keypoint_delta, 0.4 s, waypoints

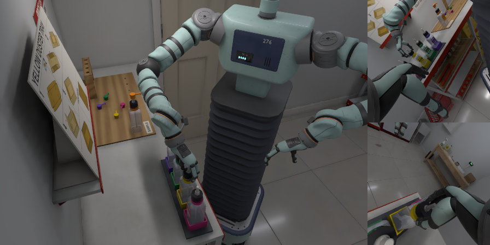R 24 705 569, -1 100 1, 64 1 -77, 41, tips 13 12 105, 17 66 106, 3 66 105. L 343 697 616, 0 100 0, 100 0 4, 81, tips 13 10 103, 18 -89 104, 3 -90 105. Base. Camera 879, 1 65 76, 100 -1 0

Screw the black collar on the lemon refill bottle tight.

R501500501480500465521499532t499500500i500500500m500500500 L500500500
